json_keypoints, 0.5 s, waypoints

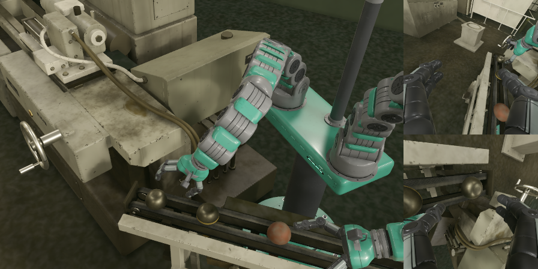R 719 136 140, 39 -36 -85, 62 -58 53, 92, tips 0 -55 145, 12 54 146, -12 54 147. L 574 544 278, 79 -50 -37, -46 -87 18, 99, tips 0 59 146, 12 -58 147, -12 -58 147. Camera 991 864 1066, -32 -66 -68, -90 43 1
{"right": {"points": [672.8, 178.9, 241.9, 684.5, 167.9, 110.5, 753.9, 103.2, 169.7], "thumb": [0.0, -55.0, 145.2], "index": [11.5, 53.9, 146.5], "middle": [-11.5, 53.8, 146.5]}, "left": {"points": [479.6, 603.5, 321.9, 546.4, 492.1, 288.7, 601.9, 595.8, 267.4], "thumb": [0.0, 58.8, 145.7], "index": [11.5, -57.6, 147.0], "middle": [-11.5, -57.9, 146.5]}}

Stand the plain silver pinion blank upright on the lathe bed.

{"right": {"points": [711.9, 142.3, 166.2, 723.4, 131.5, 34.7, 792.8, 66.4, 93.9], "thumb": [0.0, -55.3, 145.2], "index": [11.5, 54.3, 146.4], "middle": [-11.5, 54.1, 146.5]}, "left": {"points": [479.8, 603.3, 322.0, 546.4, 491.7, 288.8, 602.1, 595.8, 267.4], "thumb": [0.0, 59.5, 145.6], "index": [11.5, -58.0, 146.9], "middle": [-11.5, -58.1, 147.2]}}
